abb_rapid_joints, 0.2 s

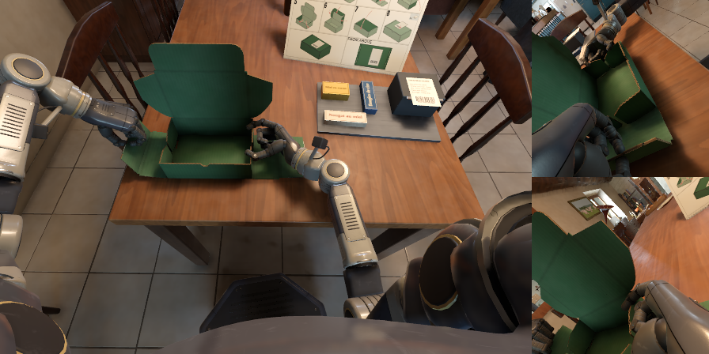R joints 30 -1 -29 91 84 -45 0, 501 -29 830, 17 98 -10, 98 -17 1, 47, tips 17 4 117, 15 88 120, 6 44 74, -10 40 66, -21 39 60. L joints 43 63 -57 57 87 -97 -84, 534 264 823, 0 0 -100, 3 100 0, 0, tips 17 -32 108, 20 -47 106, 6 -43 67, -10 -40 59, -21 -40 54. Torso joints 494. Base. Head -9 60. Camera 95 -9 1338, 49 -8 -87, -16 -99 0
T_ROB_R: MoveAbsJ [30.2,-1.3,-28.7,90.9,83.9,-44.6,0.1], vmax, fine, tool0;
T_ROB_R: g_MoveTo 46.6;
T_ROB_R: Set_thumb [17.0,4.0,117.1];
T_ROB_R: Set_index [15.4,87.6,120.0];
T_ROB_R: Set_middle [6.0,43.6,74.3];
T_ROB_R: Set_ring [-9.7,40.3,66.3];
T_ROB_R: Set_little [-21.2,39.3,60.0];
T_ROB_L: MoveAbsJ [43.5,63.3,-57.3,56.8,87.1,-96.9,-84.2], vmax, fine, tool0;
T_ROB_L: g_MoveTo 0.0;
T_ROB_L: Set_thumb [16.9,-32.4,107.7];
T_ROB_L: Set_index [20.1,-46.8,105.8];
T_ROB_L: Set_middle [6.3,-43.3,66.9];
T_ROB_L: Set_ring [-9.7,-40.0,59.5];
T_ROB_L: Set_little [-21.2,-39.9,54.0];
Set_torso [494.1];
Set_base [0.0,0.0,0.0];
Set_head [-9.2,60.3];

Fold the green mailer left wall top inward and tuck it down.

T_ROB_R: MoveAbsJ [30.1,-1.6,-28.8,88.8,85.3,-44.5,-2.5], vmax, fine, tool0;
T_ROB_R: g_MoveTo 52.9;
T_ROB_R: Set_thumb [-1.8,0.0,114.6];
T_ROB_R: Set_index [10.1,91.4,119.3];
T_ROB_R: Set_middle [6.0,43.7,74.4];
T_ROB_R: Set_ring [-9.5,40.1,66.3];
T_ROB_R: Set_little [-20.9,39.3,60.1];
T_ROB_L: MoveAbsJ [42.6,64.5,-56.3,59.6,87.7,-98.0,-80.1], vmax, fine, tool0;
T_ROB_L: Set_thumb [17.9,-40.4,100.7];
T_ROB_L: Set_index [22.6,-36.4,97.9];
T_ROB_L: Set_middle [6.3,-43.3,63.9];
T_ROB_L: Set_ring [-9.7,-41.0,57.5];
T_ROB_L: Set_little [-21.2,-40.8,52.7];
Set_torso [493.1];
Set_base [0.0,-0.1,0.0];
